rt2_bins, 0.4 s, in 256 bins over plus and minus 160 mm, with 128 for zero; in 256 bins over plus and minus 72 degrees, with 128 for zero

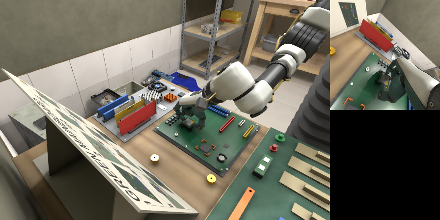R 464 -444 10, 0 1 -100, -9 -100 -1, 19, tips 17 22 107, 17 69 108, 6 44 65, -10 41 58, -22 41 53. Base. Camera 886 -222 441, -62 -47 -62, -61 79 1

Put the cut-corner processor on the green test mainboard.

0 127 128 124 127 132 129 243 128 128 128 128 128 128 128 128 128 128 128 128 128 128 128 128 128 128
